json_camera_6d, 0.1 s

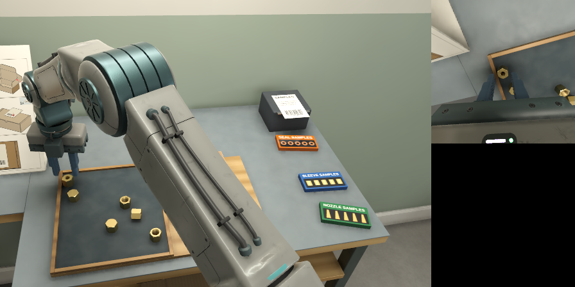R -343 60 887, -9 76 65, 100 3 9, 31. Base. Camera 1509, 9 -76 -65
{"arm": {"position": [-0.343, 0.060, 0.887], "rotation": [-0.049, -0.650, 0.758, 0.995, 0.035, 0.094], "gripper": 0.031}, "base": [0.000, 0.000, 0.000]}

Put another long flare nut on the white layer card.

{"arm": {"position": [-0.344, 0.062, 0.889], "rotation": [-0.049, -0.651, 0.757, 0.995, 0.035, 0.095], "gripper": 0.031}, "base": [0.000, 0.000, 0.000]}
